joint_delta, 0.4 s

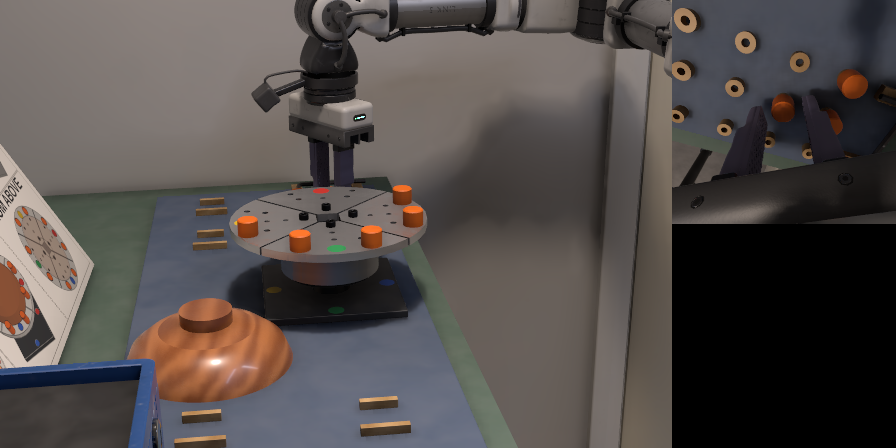R joints 82 93 -87 105 -86 91 -19, 671 -242 42, 0 1 -100, 67 -75 0, 32. Torso joints 572. Camera 589 959 446, 6 -94 -35, -100 -6 -3

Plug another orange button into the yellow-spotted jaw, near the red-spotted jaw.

R500495493502493494501477
